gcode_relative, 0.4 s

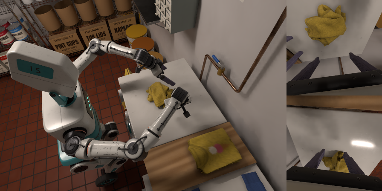R 607 -194 75, 11 31 -94, -99 15 -7, 80. L 652 -17 149, 57 -4 -82, 8 100 0, 128. Base. Camera 333 -638 947, 13 57 -82, 92 -37 -11

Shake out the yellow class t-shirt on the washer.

T1 G91 G1 X-19.7 Y41.7 Z7.4 A5.4 B2.7 C0.0 S80.0
